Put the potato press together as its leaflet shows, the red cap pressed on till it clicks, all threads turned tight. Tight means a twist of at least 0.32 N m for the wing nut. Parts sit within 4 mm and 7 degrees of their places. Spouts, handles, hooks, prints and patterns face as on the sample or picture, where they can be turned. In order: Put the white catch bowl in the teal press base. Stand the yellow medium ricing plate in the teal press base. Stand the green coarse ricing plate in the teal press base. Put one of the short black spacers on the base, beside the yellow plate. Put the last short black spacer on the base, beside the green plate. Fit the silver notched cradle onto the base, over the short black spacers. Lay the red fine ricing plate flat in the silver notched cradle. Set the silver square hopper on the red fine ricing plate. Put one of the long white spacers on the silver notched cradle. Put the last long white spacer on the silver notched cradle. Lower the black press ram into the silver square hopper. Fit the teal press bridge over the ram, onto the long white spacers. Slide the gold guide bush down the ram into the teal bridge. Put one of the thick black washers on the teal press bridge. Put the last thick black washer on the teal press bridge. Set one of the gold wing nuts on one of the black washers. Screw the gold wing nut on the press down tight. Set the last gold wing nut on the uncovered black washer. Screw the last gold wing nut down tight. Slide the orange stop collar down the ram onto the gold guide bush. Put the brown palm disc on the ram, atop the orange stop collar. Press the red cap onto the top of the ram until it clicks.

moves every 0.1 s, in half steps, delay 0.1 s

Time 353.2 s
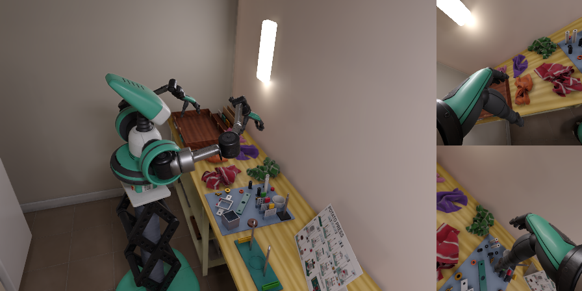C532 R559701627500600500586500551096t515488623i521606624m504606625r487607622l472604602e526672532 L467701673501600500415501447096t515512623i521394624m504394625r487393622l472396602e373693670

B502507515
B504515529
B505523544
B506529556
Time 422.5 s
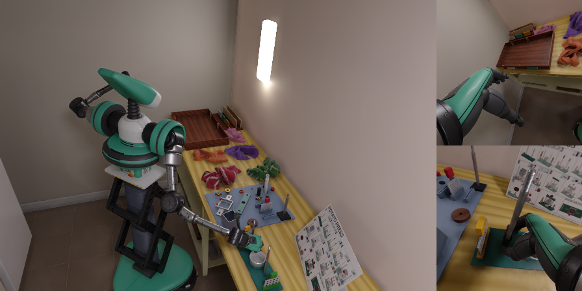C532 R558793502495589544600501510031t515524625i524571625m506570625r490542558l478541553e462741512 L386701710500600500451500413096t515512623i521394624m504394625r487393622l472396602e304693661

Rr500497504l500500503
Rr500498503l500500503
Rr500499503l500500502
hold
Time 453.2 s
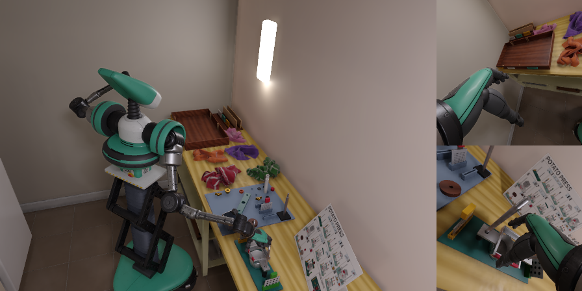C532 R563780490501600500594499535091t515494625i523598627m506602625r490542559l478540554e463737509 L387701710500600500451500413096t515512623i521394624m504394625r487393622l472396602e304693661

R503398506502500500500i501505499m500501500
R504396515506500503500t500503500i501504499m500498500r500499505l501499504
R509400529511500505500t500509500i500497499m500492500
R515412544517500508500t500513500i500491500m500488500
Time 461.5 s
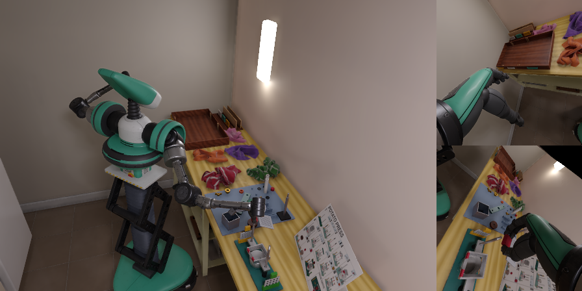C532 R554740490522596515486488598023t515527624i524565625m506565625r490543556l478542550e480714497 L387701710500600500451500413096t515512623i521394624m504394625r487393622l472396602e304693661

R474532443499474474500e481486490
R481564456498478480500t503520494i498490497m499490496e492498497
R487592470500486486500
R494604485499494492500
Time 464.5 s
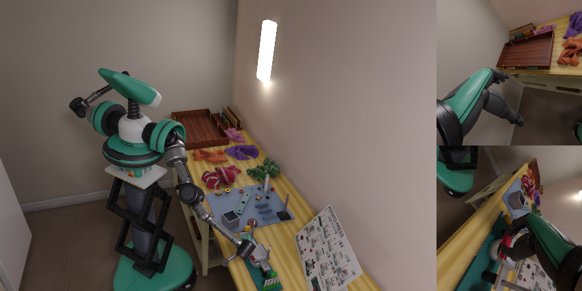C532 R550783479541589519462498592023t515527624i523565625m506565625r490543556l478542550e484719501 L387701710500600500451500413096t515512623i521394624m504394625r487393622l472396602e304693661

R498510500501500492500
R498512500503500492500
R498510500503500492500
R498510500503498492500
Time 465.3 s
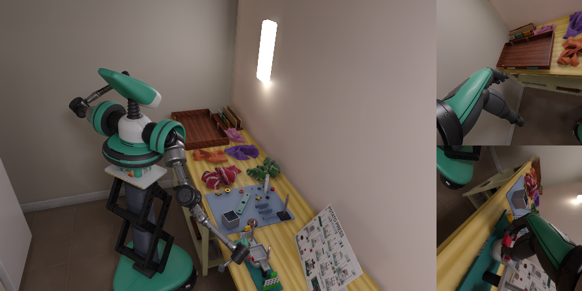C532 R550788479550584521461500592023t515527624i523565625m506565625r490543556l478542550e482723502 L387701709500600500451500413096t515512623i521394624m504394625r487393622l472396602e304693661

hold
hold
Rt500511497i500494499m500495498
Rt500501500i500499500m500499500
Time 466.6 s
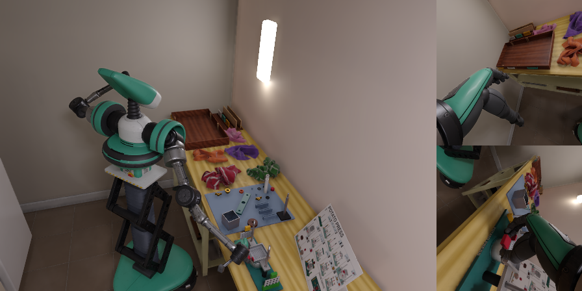C532 R550788479551584521461501592041t515518625i524575626m506575626r490541560l478540555e481723502 L386701710500600500451500413096t515512623i521394624m504394625r487393622l472396602e304692661

Rl501499504
Rr500500502l500500502
Rr500500502l500500501
Rr500501501
Rr500501501
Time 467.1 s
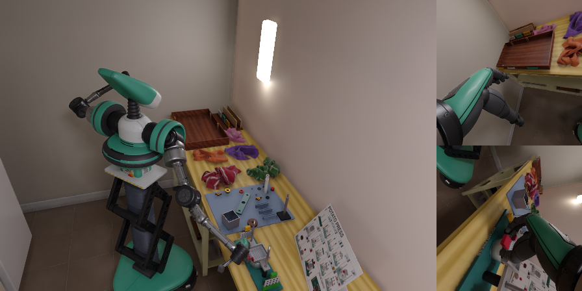C532 R550788479551584521461501592042t516518625i524575626m506575626r490540565l479539559e481723502 L386701710500600500451500413096t515512623i521394624m504394625r487393622l472396602e304692661

hold
R494488497
R487464494
R482438496500502502500
R485416504500504502500
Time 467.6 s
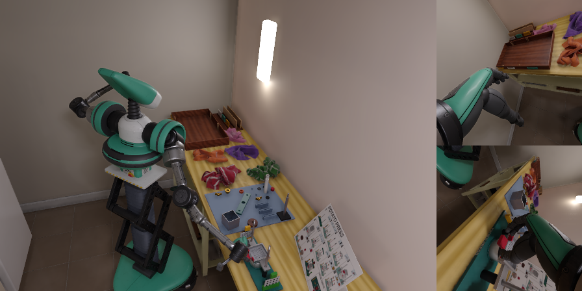C532 R548783479551584520462501592042t516518625i524575626m506575626r490540566l479539559e478723501 L387701710500600500451500413096t515512623i521394624m504394625r487393622l472396602e304693661

R492418521502512504500t499496500i500505500m500505500
R491446541501524510500t499490500i500510500m500511500
R492474555500532514500t500485500i500515500m500515500
R491490561502534514500t500483500i500516500m500516500e442534517
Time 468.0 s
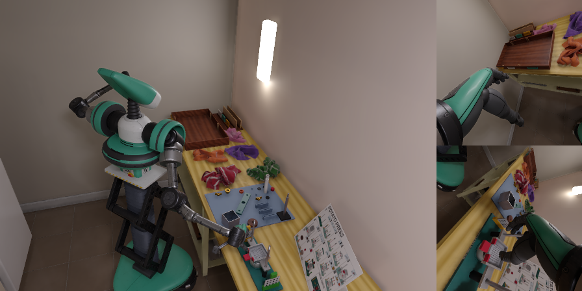C532 R545769486547588512476499597062t515509625i524585626m506586626r490540566l479539559e463728501 L386701710500600500451500413096t515512623i521394624m504394625r487393622l472396602e304692661

R491498561503534512500t500487500i500512500m500512500
R491502559503534512500
R491502559502534514500
R491502559502534514500
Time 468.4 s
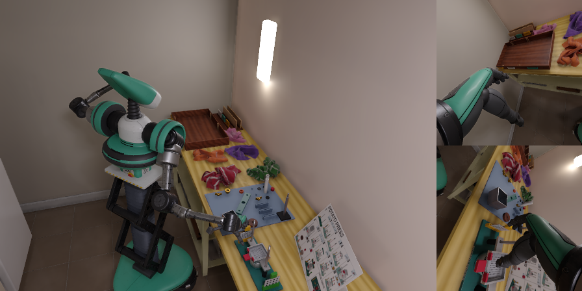C532 R543769498539592502502497600087t515496625i524597626m506597626r490540566l479539559e453734505 L386701710500600500451500413096t515512623i521394624m504394625r487393622l472396602e304693661

R491502559503534512500
R491502559505534513500
R491504559505534513500
R491504557507534513500
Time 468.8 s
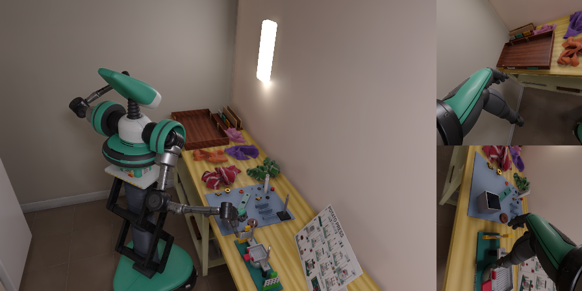C532 R541770509530595496524496597087t515496625i524597626m506597626r490540566l479539559e447738510 L386701710500600500451500413096t515512623i521394624m504394625r487393622l472396602e304693661

R491502557507534513500
R491502557507534513500
R492502555509536513500
R492502555509536513500
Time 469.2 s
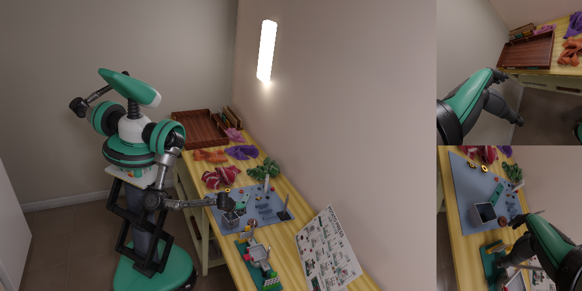C532 R539771522519598494548496588087t515496625i524597626m506597626r490540566l479539559e442742516 L386701710500600500451500413096t515512623i521394624m504394625r487393622l472396602e304693661

R492504555509534511500e477502511
R492506555509534511500e474492501
R492508555511534511500e474490497
R494512556511534509500e477486493
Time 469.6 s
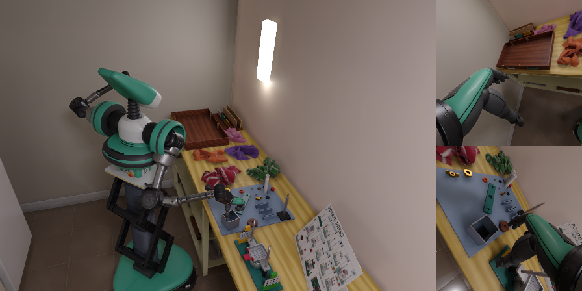C532 R536772535507600497572497570087t515496625i524597626m506597626r490540566l479539559e436742519 L386701710500600500451500413096t515512623i521394624m504394625r487393622l472396602e304692661

R492524553509532509500e479484488
R493538547509528509500e483484488
R496548534507520505500e487484486
R498546518504510502500e494482481
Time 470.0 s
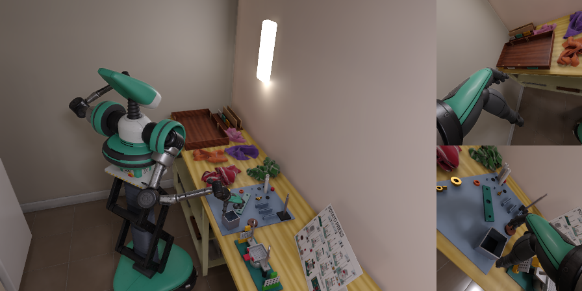C532 R535780545501600502584498554087t515496625i524597626m506597626r490540566l479539559e432739516 L386701710500600500451500413096t515512623i521394624m504394625r487393622l472396602e304692661

R499536506e498486484
R500518500e499492492
Re498498498
hold
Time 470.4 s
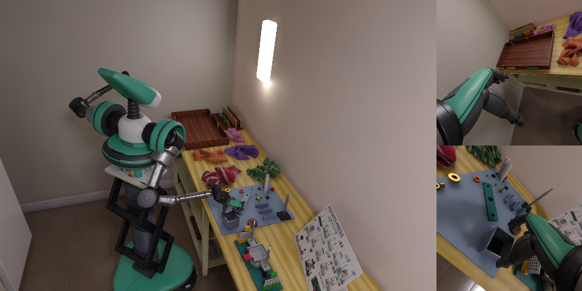C532 R534785546500600502585498552087t515496625i524597626m506597626r490540566l479539559e432737514 L387701709500600500451500413096t515512623i521394624m504394625r487393622l472396602e304692661

hold
hold
hold
R498516500500502502500e501492490
R498532500500504502500e504484480
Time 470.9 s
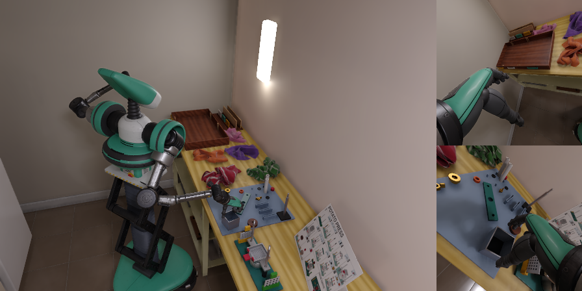C532 R534785546500600502585498552087t515496625i524597626m506597626r490540566l479539559e432737514 L386701710500600500451500413096t515512623i521394624m504394625r487393622l472396602e304693661

R500536500e509480477
R500530500e511480477
R500516500e506488485
R500506500
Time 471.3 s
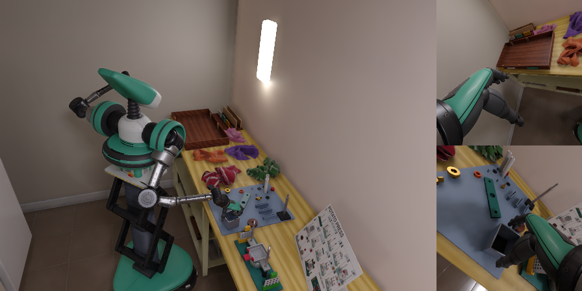C532 R534791546499600502586500551087t515496625i524597626m506597626r490540566l479539559e434733509 L386701710500600500451500413096t515512623i521394624m504394625r487393622l472396602e304693661

hold
Rt500501500i500499500m500498500
Rt500504500i500496500m500496500
Rm500496500
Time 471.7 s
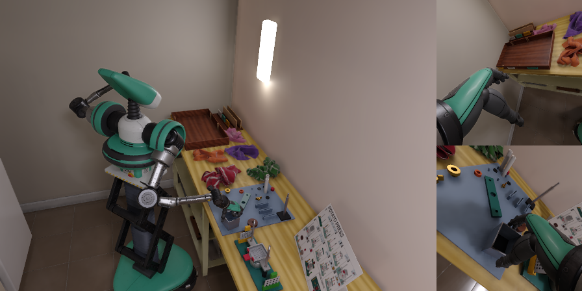C532 R534792546499600502586499551085t515496625i524597626m506596626r490540566l479539559e434733509 L386701710500600500451500413096t515512623i521394624m504394625r487393622l472396602e304693661

Rt500503500i500497500m500496500
Rt500503500i500497500m500496500
Rt500503500i500497500m500495500
Rt500503500i500497500m500495500
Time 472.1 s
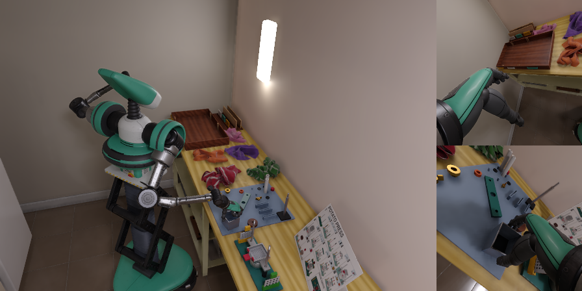C532 R534792546499600502586499551075t515501625i524592626m506591626r490540566l479539559e434733509 L386701710500600500451500413096t515512623i521394624m504394625r487393622l472396602e304693661

Rt500503500i500497500m500495500
Ri500497500m500495500
Rt500503500i500497500m501500500
Rt500498500i500497500
Ri500497500
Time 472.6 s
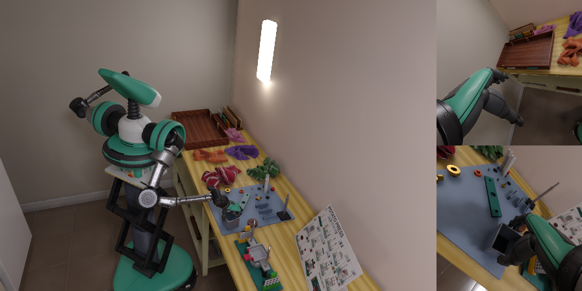C532 R534792546499600502586499551069t515504625i524587626m506587626r490540566l479539559e434733509 L386701710500600500451500413096t515512623i521394624m504394625r487393622l472396602e304693661

Rt500502500i500501500m500498500
Rt500510500i500497500m499495499r500500498l500500499
Rt501517500i500494500m499492499r500500497l501500497
Rt501517500i499492500m500491499r500500497
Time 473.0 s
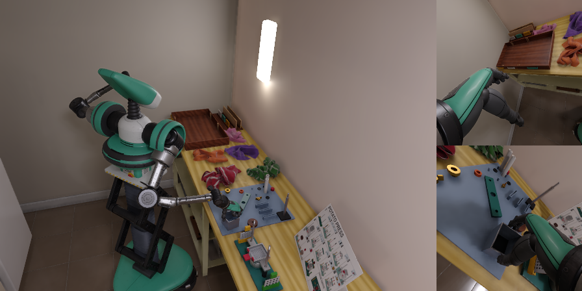C532 R534792546499600502586499551067t515505625i524586626m506586625r490540564l479539558e434733509 L386701710500600500451500413096t515512623i521394624m504394625r487393622l472396602e304693661

Rt501517499i499492499m500490498r500500497l501500497
Rt500517499r500500497
Ri500492500r500500497l500500498
Rm500491499r500500497l500500498
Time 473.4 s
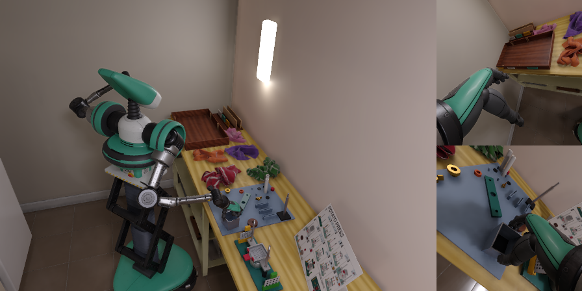C532 R534792546499600502586500551066t515505625i523586625m506585625r490540560l479539555e434733509 L387701710500600500451500413096t515512623i521394624m504394625r487393622l472396602e304693661

hold
R500494500r500501498l500501498
R500472500
R500446500
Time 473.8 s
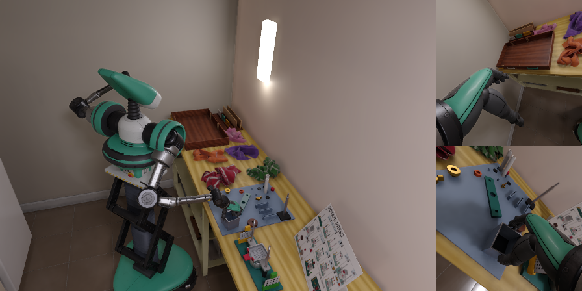C532 R534790546499600502586499551066t515505625i524586626m506586625r491541558l479540553e434732508 L387701710500600500451500413096t515512623i521394624m504394625r487393622l472396602e304693661

R500420500r499501499l500501499
R500402500
R502392498e512478479
R503390494r500501499l500501499e517498494
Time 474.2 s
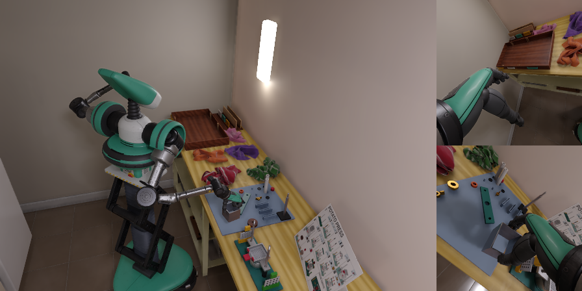C532 R534774546499600502586499551066t515505625i524586626m506586625r490541557l478541552e434729505 L386701710500600500451500413096t515512623i521394624m504394625r487393622l472396602e304693661

R507390489e526516505
R510394479498502502500e540522505
R518400464498504502500e554522502
R526410447500506502500e557506491
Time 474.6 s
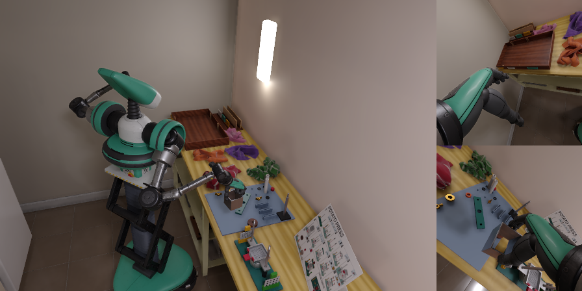C532 R536748541499600501587500550066t515505625i524586626m506586625r490542556l478542551e442731505 L386701710500600500451500413096t515512623i521394624m504394625r487393622l472396602e304693661

R537430428500506500500e559502491
R542450414498508500500e557502495
R545464407496508502500e552492490
R547468405496508502500e545474479
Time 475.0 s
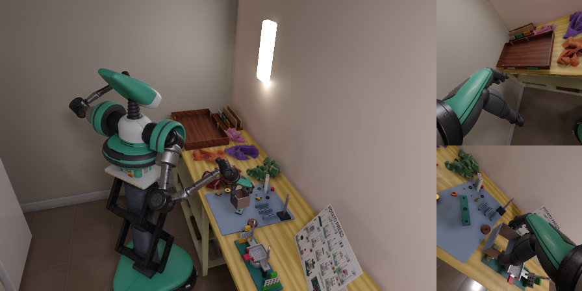C532 R544737526499600501589501546066t515505625i524586626m506586625r490542556l478542551e451732503 L387701710500600500451500413096t515512623i521394624m504394625r487393622l472396602e304693661

R547472403496508502500
R547474403496508500500
R549474403496508500500
R547480405496508500500e557482496
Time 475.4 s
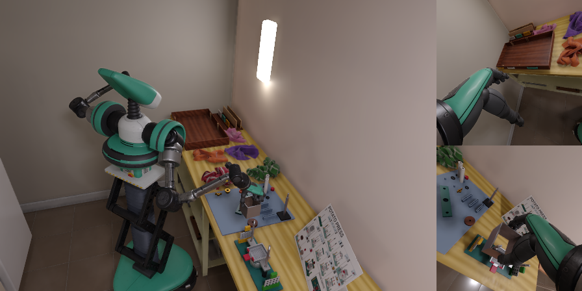C532 R554731505498600499591502541066t515505625i524586626m506586625r490542556l478542551e461726499 L387701710500600500451500413096t515512623i521394624m504394625r487393622l472396602e304693661

R545506409496508500500e550492504
R542538418496508500500
R529572441
R516596468496504500500
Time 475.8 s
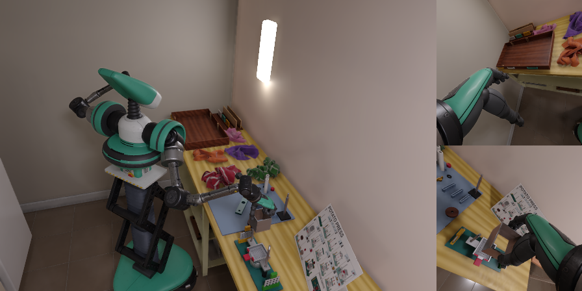C532 R564737486497600498593503536066t515505625i524586626m506586625r490542556l478542551e471723498 L387701710500600500451500413096t515512623i521394624m504394625r487393622l472396602e304693661

R506606487
R500602496
R498588500
R500572502
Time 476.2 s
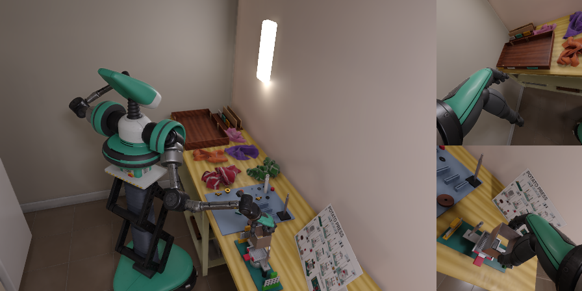C532 R564758484497600497594504535066t515505625i524586626m506586625r490542556l478542551e468730503 L387701710500600500451500413096t515512623i521394624m504394625r487393622l472396602e304693661

R500556502
R498542500500500500500
R500522500
R500504500
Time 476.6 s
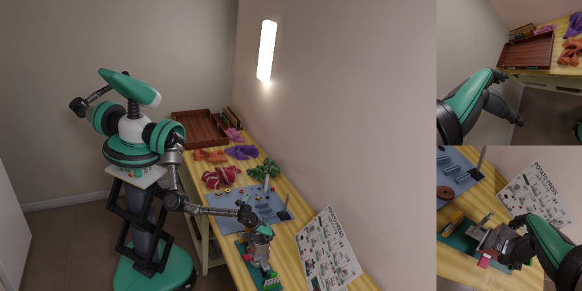C532 R564768484497600497594504535066t515505625i524586626m506586625r490542556l478542551e467732505 L387701709500600500451500413096t515512623i521394624m504394625r487393622l472396602e304693661

hold
hold
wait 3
R502502502
R502508502
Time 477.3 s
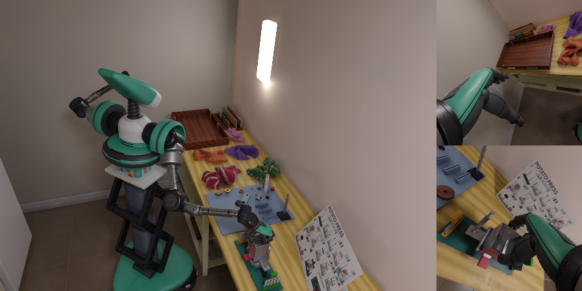C532 R564768484498600497594503535066t515505625i524586626m506586625r490542556l478542551e467733505 L387701710500600500451500413096t515512623i521394624m504394625r487393622l472396602e304693661

R502510502502500500500
R502510502
R502508502
R500506504
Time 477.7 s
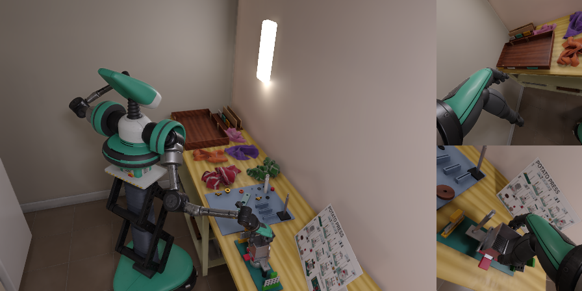C532 R565770485497600498594503535066t515505625i524586626m506586625r490542556l478542551e467733505 L387701710500600500451500413096t515512623i521394624m504394625r487393622l472396602e304693661

R499502506
R502500504
R504502502502500500500
R504506500
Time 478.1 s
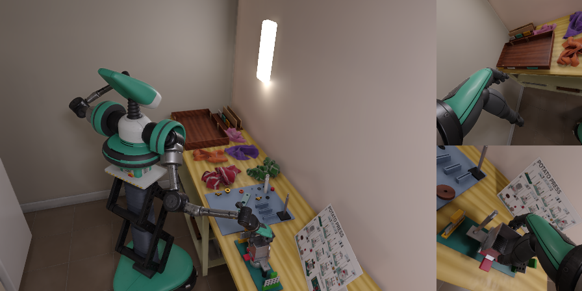C532 R565771486497600498594503535066t515505625i524586626m506586625r490542556l478542551e468733506 L386701710500600500451500413096t515512623i521394624m504394625r487393622l472396602e304693661

R502508498504500498500
R500510496504500496500
R498510496504500496500
R496510498
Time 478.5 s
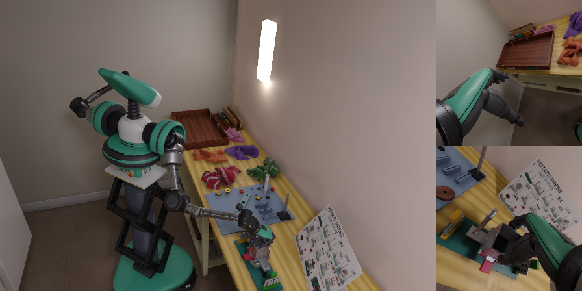C532 R566773485499600501594501535066t515505625i524586626m506586625r490542556l478542551e468734506 L387701710500600500451500413096t515512623i521394624m504394625r487393622l472396602e304693661

R498508498502500498500
R498504500502500498500
hold
hold
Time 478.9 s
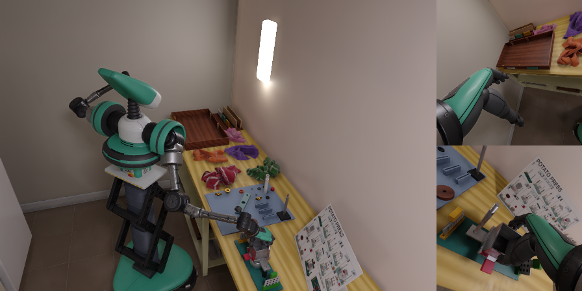C532 R565775485500600502594499535066t515505625i524586626m506586625r490542556l478542551e468735507 L386701710500600500451500413096t515512623i521394624m504394625r487393622l472396602e304693661

R500500500t501514500i499493500m500492499r500501500
Rt500506500i499497500m500497500
Rt500499500i500501500m500501500r500499500
Rt500499500m500501500r500499500
Rt500499500i500502500m500502500
Rt500498500i500502500m500502500
Rt500496500i500505500m500505500
Rt500493500i500508500m500509500r500498503l500499501
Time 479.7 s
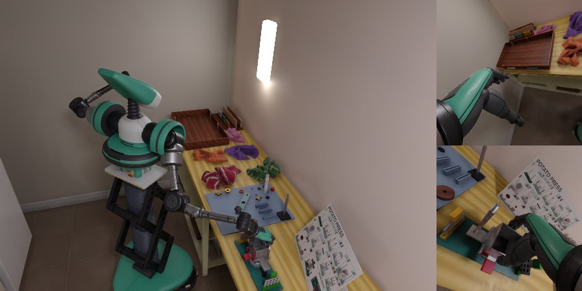C532 R565775485500600502594499535074t515501625i524590626m507590625r490542556l478542551e468735507 L386701710500600500451500413096t515512623i521394624m504394625r487393622l472396602e304693661

Rt500496500i500507500r500499506l501498505
Rt500498500r500499505l501498506
Rr500500503
Rr500500502l500500503
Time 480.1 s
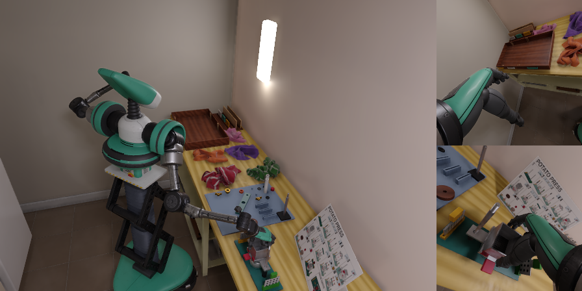C532 R565775485500600502594499535085t515496625i524597626m507597625r490540562l479540557e468735507 L386701710500600500451500413096t515512623i521394624m504394625r487393622l472396602e304693661

Rr500500502l500500502
Rr500500502
Rr500500502
R500498500r500500502l500499501
R500478500
R500450500
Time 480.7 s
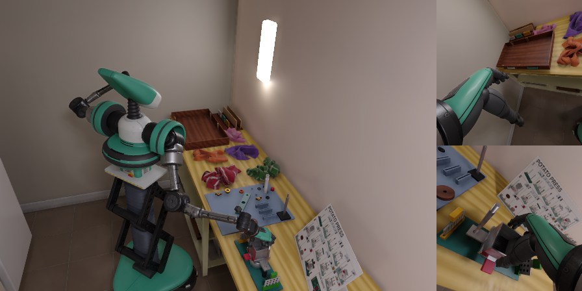C532 R565774485500600502594499535085t515496625i524597626m507597625r490540565l478539559e468735507 L386701710500600500451500413096t515512623i521394624m504394625r487393622l472396602e304693661

R500422502
R501404506t500501500i500499500m500499500
R505400523t500507500i500494500m500493500
R507406541t500511500i500489500m500488500
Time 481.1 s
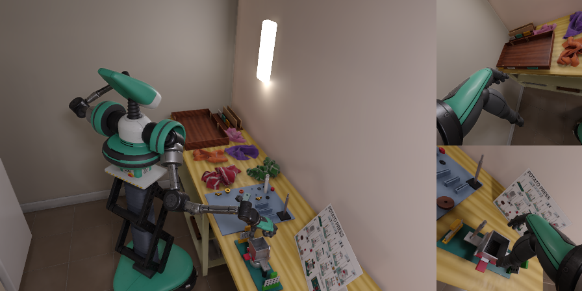C532 R566755487500600502594499535081t515499625i524594626m507595625r490540566l478539559e469730503 L386701709500600500451500413096t515512623i521394624m504394625r487393622l472396602e304693661

R514428568t500511500i500489500m500488500
R518458591t500510500i500490500m500488500
R522486605t500510500i500489500m500488500
R522508609t500509500i500490500m500495500
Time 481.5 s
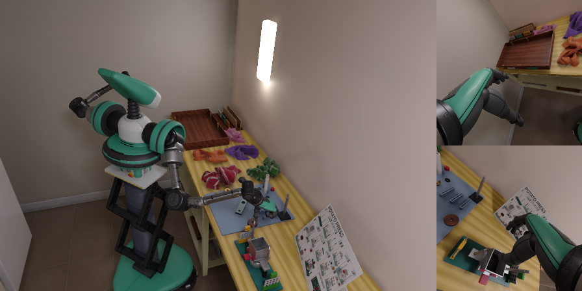C532 R569744505500600502594500535052t515513625i524580626m507578626r490540566l478539559e471730503 L386701710500600500451500413096t515512623i521394624m504394625r487393622l472396602e304693661

R522518607t500508500i500495500m500495500
R522522607t500502500i500497500
R522522607t500499500m500499500
R522522607t500505499i500496499m500497499
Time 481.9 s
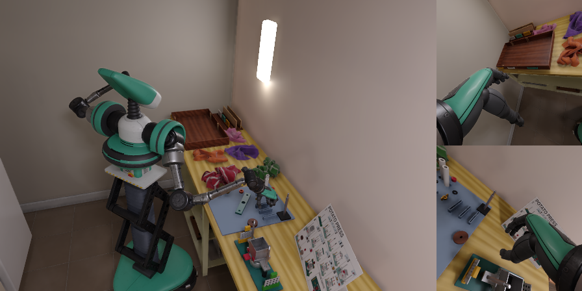C532 R574749528500600501594500535041t515518625i524573626m506574626r490540566l478539559e475733507 L386701710500600500451500413096t515512623i521394624m504394625r487393622l472396602e304693661

R522522607500500500500t500502500i500500499m500499500
R520522607i500501500
R520522607m500501500
R520522607e542498521
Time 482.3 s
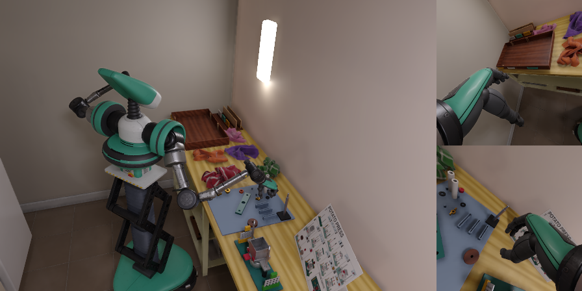C532 R578753551499600501594501534038t515520625i524573625m506573625r490540566l478539559e482735512 L386701710500600500451500413096t515512623i521394624m504394625r487393622l472396602e304693661

R522522607
R522522605500502500500
R522520605
R522522607
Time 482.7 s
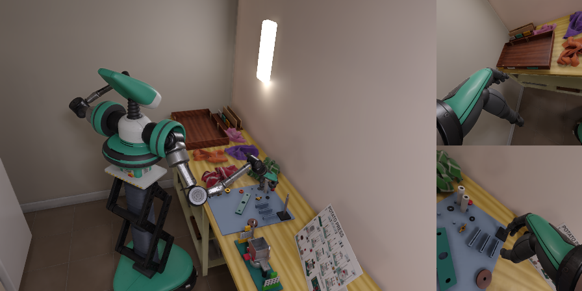C532 R582758570499600500594501533039t515520625i524574625m506574625r490540566l478539559e490734516 L386701710500600500451500413096t515512623i521394624m504394625r487393622l472396602e304693661

R520522607
R520522607
R522522607
R522522607
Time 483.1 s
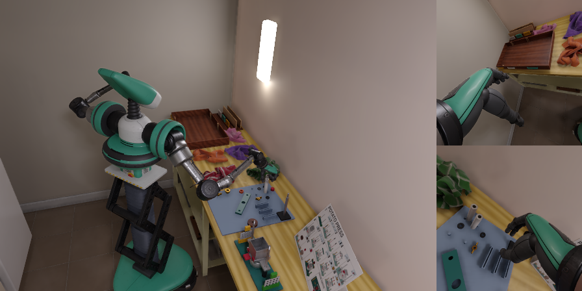C532 R587763596499600499594501533039t515520625i524574625m506574625r490540566l478539559e505731529 L386701710500600500451500413096t515512623i521394624m504394625r487393622l472396602e304693661

R520522605
R520522603
R517526593
R515528580
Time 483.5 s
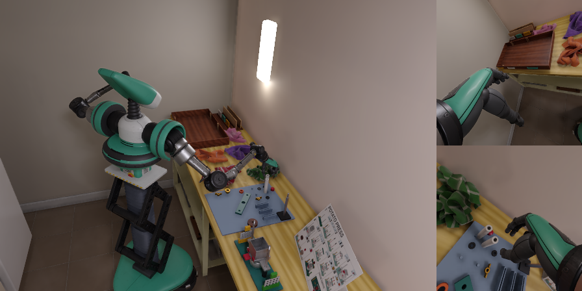C532 R592768617499600499595501533039t515520625i524574625m506574625r490540566l478539559e512731546 L387701710500600500451500413096t515512623i521394624m504394625r487393622l472396602e304693661

R509530557
R504532537
R502524518
hold
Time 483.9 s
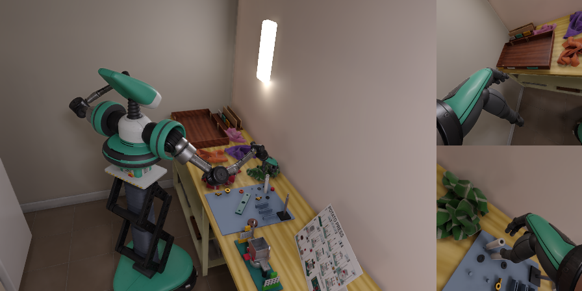C532 R594774625500600499595501533039t515520625i524574625m506574625r490540566l478539559e513732555 L387701710500600500451500413096t515512623i521394624m504394625r487393622l472396602e304693661

hold
hold
hold
R498520500
R498538498500502500500
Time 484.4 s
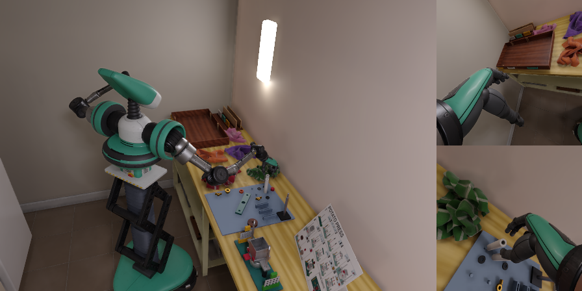C532 R594774626500600500594500533039t515520625i524574625m506574625r490540566l478539559e513732555 L386701710500600500451500413096t515512623i521394624m504394625r487393622l472396602e304693661

R498542498
R500534500500500500500
R500520500
hold
